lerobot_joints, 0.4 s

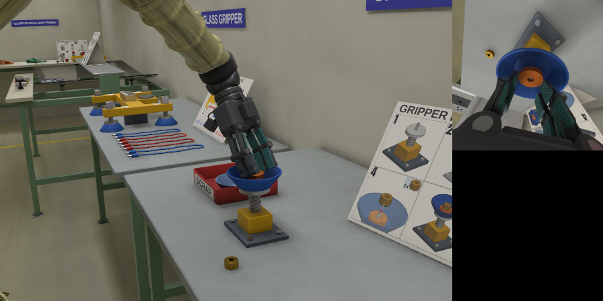R joints 129 20 47 102 -83 -75 -54, 786 -117 159, 28 -40 -87, 83 56 1, 42. Torso joints 591. Camera 585 -1044 458, 14 95 -27, 99 -15 -3
{"j1.pos": 128.9, "j2.pos": 19.8, "j3.pos": 46.6, "j4.pos": 102.5, "j5.pos": -83.3, "j6.pos": -74.9, "j7.pos": -54.4, "grip.pos": 38, "t1.pos": 590.9}

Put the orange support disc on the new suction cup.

{"j1.pos": 128.4, "j2.pos": 19.6, "j3.pos": 46.1, "j4.pos": 102.7, "j5.pos": -83.7, "j6.pos": -74.2, "j7.pos": -53.7, "grip.pos": 33, "t1.pos": 590.9}
